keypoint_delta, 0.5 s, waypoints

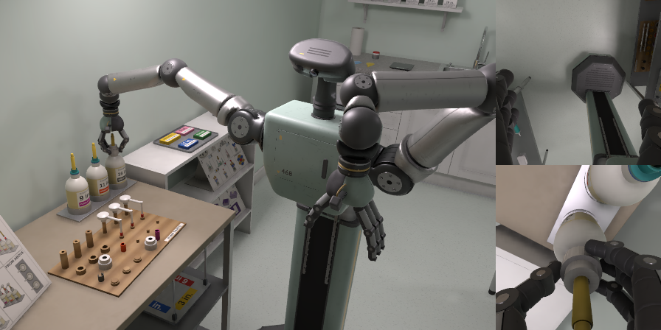R -508 764 1657, 0 100 -1, -99 0 -16, 35, tips 0 -24 144, 23 16 145, 0 29 147, -23 18 145. L 218 520 758, 0 100 0, -83 0 56, 126, tips 0 76 145, 23 -74 147, 0 -74 147, -23 -74 147. Base. Camera 940, 2 44 90, 100 -5 0

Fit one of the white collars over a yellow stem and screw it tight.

R499499501477500464525501537t500505499i500500500m500496499r500499500 L500500501500500499500500499 B500500500
